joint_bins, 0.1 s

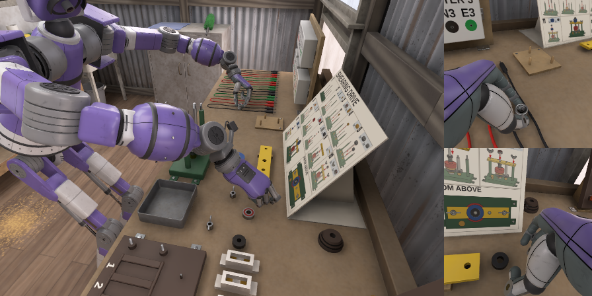R joints 121 35 -117 75 -123 41 -80, 699 -190 35, 17 30 -94, 88 -48 0, 25, tips 16 19 106, 16 74 108, 6 44 74, -10 40 66. L joints 97 64 -88 58 143 -50 -31, 572 384 22, -9 -57 -82, -99 16 0, 7, tips 15 -30 124, 15 -62 126, 6 -44 69, -10 -40 61. Torso joints 403. Base. Camera 694 -679 529, -16 80 -58, 98 19 0

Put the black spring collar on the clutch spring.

128 128 128 128 128 128 128 66 128 128 128 128 128 128 128 128 128 128 128 128 128 128 128 128 128 128 128 0 128 128 128 128 128 128 128 128 127 128 127 127 128 128 128 128
